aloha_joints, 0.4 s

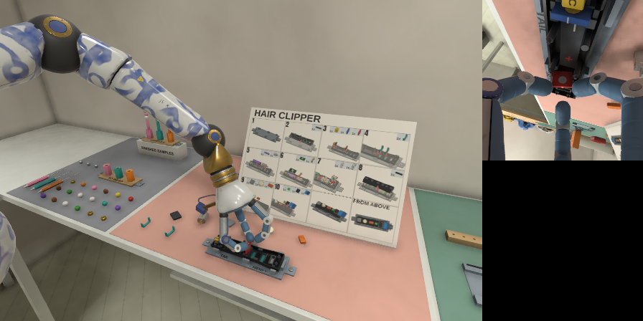R joints 0 72 -42 83 12 33 -4, 480 -367 39, -20 -51 -84, 92 -38 1, 23, tips 0 -21 132, 17 11 133, -15 9 131. Torso joints 578. Base. Camera 69 -548 467, 80 40 -44, 44 -90 -2
[0.007, 1.264, -0.731, 1.453, 0.208, 0.583, -0.072, 0.16, 0.000, -0.021, 0.132, 0.017, 0.011, 0.133, -0.015, 0.009, 0.131, 0.578, 0.000, 0.000, 0.000]

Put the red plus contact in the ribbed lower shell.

[0.011, 1.268, -0.731, 1.440, 0.207, 0.590, -0.072, 0.06, 0.000, -0.019, 0.131, 0.015, 0.008, 0.130, -0.015, 0.009, 0.131, 0.578, 0.000, 0.000, 0.000]
